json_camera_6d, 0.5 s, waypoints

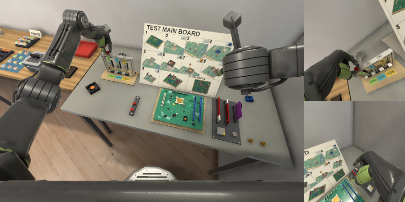R 245 -96 442, -9 -1 100, 97 -23 9, 19, tips 15 23 125, 15 70 125, 6 44 74, -10 40 66, -21 39 60. L -232 -261 696, -1 55 83, -24 81 -54, 0, tips 6 -38 124, 26 -56 126, 7 -45 69, -10 -42 62, -21 -41 56. Base. Head 0 56. Camera 587, 0 -56 -83
{"right": {"position": [0.245, -0.096, 0.442], "rotation": [-0.224, -0.974, -0.026, 0.971, -0.225, 0.085], "gripper": 0.019, "thumb": [0.015, 0.023, 0.125], "index": [0.015, 0.070, 0.125], "middle": [0.006, 0.044, 0.074], "ring": [-0.010, 0.040, 0.066], "little": [-0.021, 0.039, 0.060]}, "left": {"position": [-0.232, -0.261, 0.696], "rotation": [0.972, 0.200, -0.127, -0.237, 0.808, -0.539], "gripper": 0.000, "thumb": [0.006, -0.038, 0.124], "index": [0.026, -0.056, 0.126], "middle": [0.007, -0.045, 0.069], "ring": [-0.010, -0.042, 0.062], "little": [-0.021, -0.041, 0.056]}, "base": [0.000, 0.000, 0.000], "head": [0.000, 0.979]}

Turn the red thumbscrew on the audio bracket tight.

{"right": {"position": [0.245, -0.097, 0.442], "rotation": [-0.223, -0.974, -0.026, 0.971, -0.225, 0.086], "gripper": 0.019, "thumb": [0.015, 0.023, 0.125], "index": [0.014, 0.070, 0.125], "middle": [0.006, 0.044, 0.073], "ring": [-0.010, 0.040, 0.066], "little": [-0.021, 0.039, 0.059]}, "left": {"position": [-0.233, -0.261, 0.696], "rotation": [0.971, 0.200, -0.128, -0.237, 0.808, -0.539], "gripper": 0.007, "thumb": [0.017, -0.032, 0.124], "index": [0.016, -0.062, 0.126], "middle": [0.007, -0.045, 0.068], "ring": [-0.010, -0.042, 0.062], "little": [-0.021, -0.041, 0.056]}, "base": [0.000, 0.000, 0.000], "head": [0.000, 0.979]}
